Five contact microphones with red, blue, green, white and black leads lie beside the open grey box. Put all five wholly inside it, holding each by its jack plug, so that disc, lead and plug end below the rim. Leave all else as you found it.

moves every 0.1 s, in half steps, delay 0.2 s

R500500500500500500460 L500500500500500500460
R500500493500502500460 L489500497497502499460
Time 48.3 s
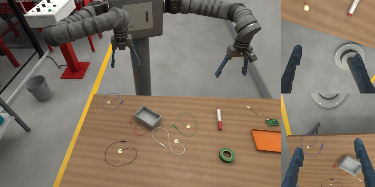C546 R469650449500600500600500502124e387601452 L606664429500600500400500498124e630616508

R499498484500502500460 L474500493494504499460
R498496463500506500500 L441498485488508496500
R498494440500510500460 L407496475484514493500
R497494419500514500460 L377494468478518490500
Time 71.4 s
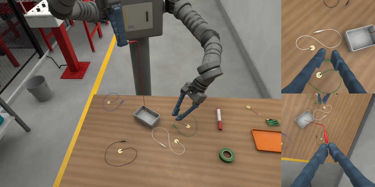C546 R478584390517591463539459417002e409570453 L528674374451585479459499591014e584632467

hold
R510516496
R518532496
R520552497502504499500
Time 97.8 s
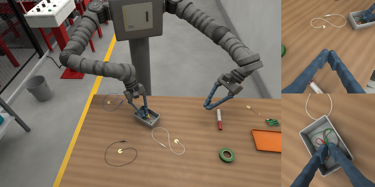C546 R491695396530589465412512455002e395635452 L563670382439574474460500592000e605636481

hold
R498496501
R498494501
R499486503
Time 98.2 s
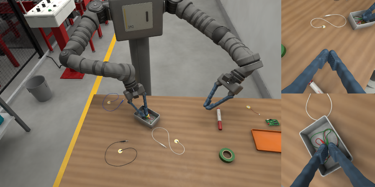C546 R491695396531588464412513455014e394635452 L563670382439574474460500592000e605636481

R498476504
R496456505
R494436506
R494414509
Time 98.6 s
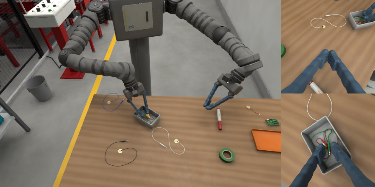C546 R491692396531588464412513455014e393633452 L563670382439574474460500592000e605636481

R489404502501502502500
R474424474506514506500
R453452435511528507500
R436476401516542511500
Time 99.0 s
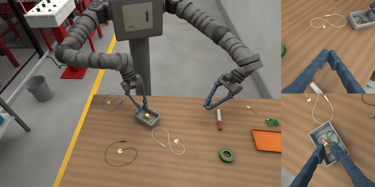C546 R489678396530588464411512456014e392625451 L563670382439574474460500592000e605636481

R422486382516552511500
R416490373516556514500
R412496371511558514500
R416514373510556515500
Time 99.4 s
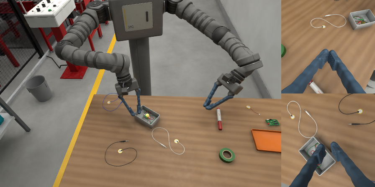C546 R478674379515593467402510482014e399619447 L563670382439575474460500592000e605636481

R422538382507552515500
R438568409503540512500
R455586436501526509500
R475582464497514507500
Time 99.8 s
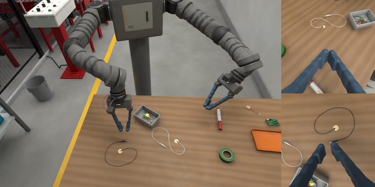C546 R465679359499596470401502511014e413617444 L563670382439575474460500592000e605636481

R485568479
R494562490497504502500
R497564495
R500560500
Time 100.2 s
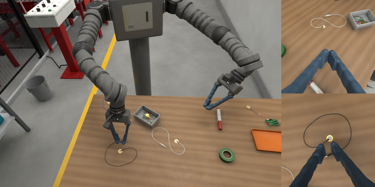C546 R462690355495595470402500517014e419621443 L563670382439575474460500592000e605636481

R501546502
R502526511
R504512521
R508504535
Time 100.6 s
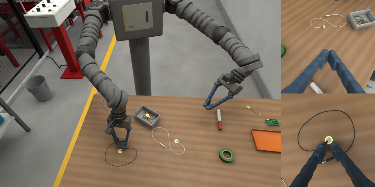C546 R462699355494595470402500518014e421627444 L563670382439574474460500592000e605636481

R509500544
R508500551
R508502551
R509504549
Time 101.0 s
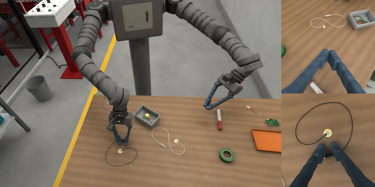C546 R463699361494595469402500518014e414627445 L563670382439574474460500592000e605636481

R507504541
R506496529
R503480517
R501452506
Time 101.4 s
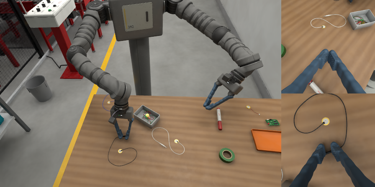C546 R464699368494595469402500518014e408627446 L563670382439574474460500592000e605636481

R500428500
R500438500
R500464500
hold
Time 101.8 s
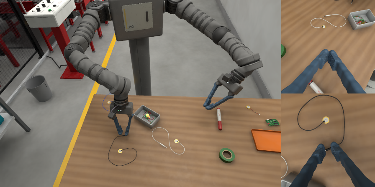C546 R464691368494595469402500518014e407624446 L563670382439574474460500592000e605636481

hold
hold
hold
R502488499501504497500 L483498499493500497500
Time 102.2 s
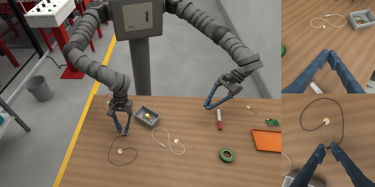C546 R464688368494595470402500518014e407621445 L563670382439574474460500592000e605636481

R504474500502510496500 L460498497489502493500
R506446499505522492500 L420496496480504487500
R510426501507534489500 L386496495471504480500
R518420498509546485500e531466490 L357496497464506476500
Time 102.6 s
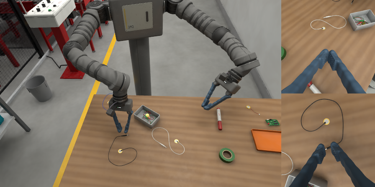C546 R465685368495595471403502523014e407619445 L558670381441575470461506592000e605637482

R527424497511554484500 L344494503460506473500
R532442494511560484500 L337496507461506472500
R535456492512562485500 L338494512461506472500
R536470494512562485500 L337494514460506470500
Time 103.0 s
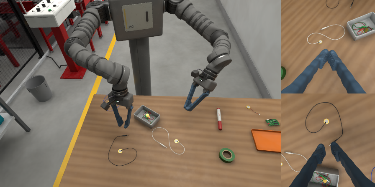C546 R468672368496597478413508549014e414614443 L534669381451576456466530589000e602642482

R540476492513562487500 L338496516462506469500
R540482492513564487500 L338496516462506469500
R537490491513564490500 L338496516464506468500
R535500492513564490500 L337500514464506468500
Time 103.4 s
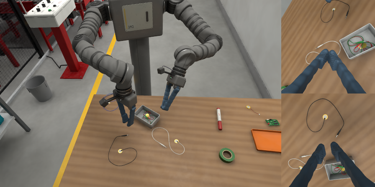C546 R474668367497599486437509577014e426610442 L507669383463573442477553582000e591645475

R530512495512562493500 L338502512464506466500
R519536500512560493500 L337512507464504466500
R505560504511554495500 L344522498464504466500
R488584507508542497500 L358550480468502468500
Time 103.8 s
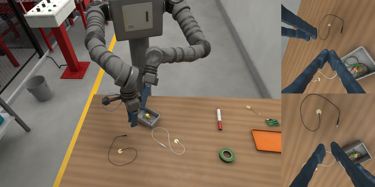C546 R479669366499600495468505595014e442609443 L481669385474566430491571570000e570647467

R476594510506528499500 L379574460472502470500
R470592512503518501500 L416594444478500476500
R470584512502512499500 L449596437485502483500
R478564509 L479580447490502492500
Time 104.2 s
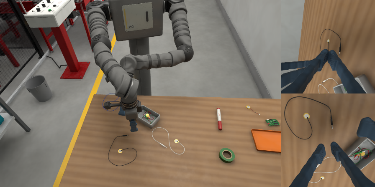C546 R476683367500600499488501599014e442617444 L459679380484557420505582557000e547649465

R485544507 L492560460495502496500
R490522504500502500500 L498536478
R497510502 L503518489e494496499
Le501494497
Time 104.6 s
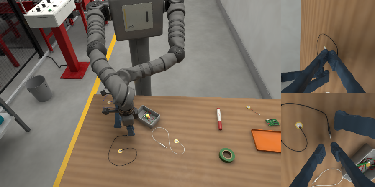C546 R473692369500600500491500600014e436622444 L456690373485554417509584554000e539650466

hold
hold
hold
hold
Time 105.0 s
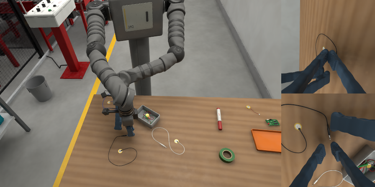C546 R473692369500600500492500600014e436622444 L457690372485555417509584554000e540650466

R497508502 L501508490
R494518506 L502516480500498500500
R491528508 L502524473
R491532508500498500500 L500528474
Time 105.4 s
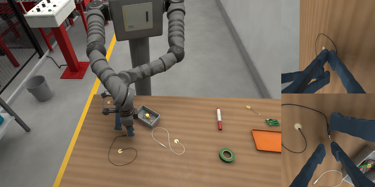C546 R473693369500600500492500600014e435623444 L457691371485555418509584554000e539650466

R493530507 L500528481
R496530505 L502528487
R497526502 L501526494
R500522500 L501524497
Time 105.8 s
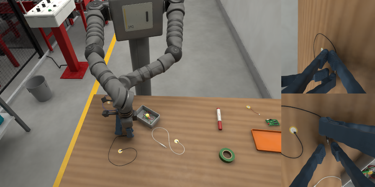C546 R472698370500600500491500600014e433626444 L457696368486555417509584554000e536650466

R500516500 L499516498
L500510500
hold
hold
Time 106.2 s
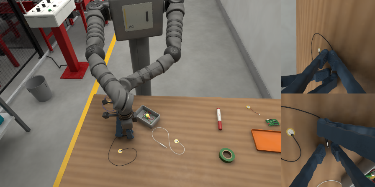C546 R471701370500600500491500600014e433627444 L457698367486554417509584553000e535650467

hold
hold
R500506500500500500493
R500506500500500500493
R500506500500500500493
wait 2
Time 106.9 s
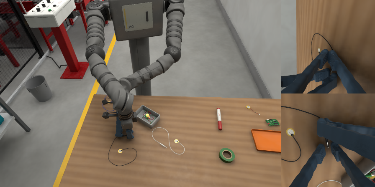C546 R471701370500600500491500600014e433627444 L457698367486554417509584553000e535651467

R500506500500500500495
hold
hold
hold
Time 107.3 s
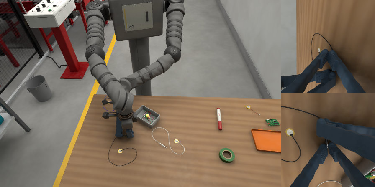C546 R471701370500600500491500600002e433628444 L457698367486554417509584553000e535651467

hold
L501492502
R502504499 L501476509
R502502499 L498454527
R502500499 L494440546e529496494
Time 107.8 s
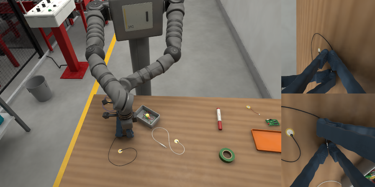C546 R472701370500600500491500600002e433628444 L457697368486555417509584554000e536650467

R500490500 L493438561e531500497
R500476500 L491440569e528504499
R500454500 L493442572
R500434500 L493438572501498502500
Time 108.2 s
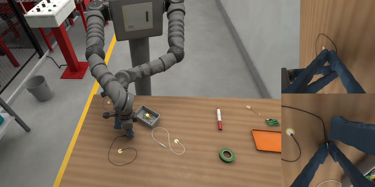C546 R472700370500600500491500600002e433627444 L456687376486555417509584554000e541650466

R500406500 L497426568506492513500
R500378500 L500410564512486528500
R500356493497502495500e481430493 L504404571521476546500
R501342483493506493500 L507406583528468560500
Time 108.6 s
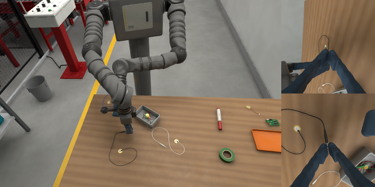C546 R472686370500600499491501600002e430620443 L455676388485556418502583556000e543653467

R502340468491508489500 L510426595534460570500e478558537
R502338458488508489500 L510448600538454576500
R503338460487508487500 L511472601540450576500
R500336469485508488500 L511488604544450574500
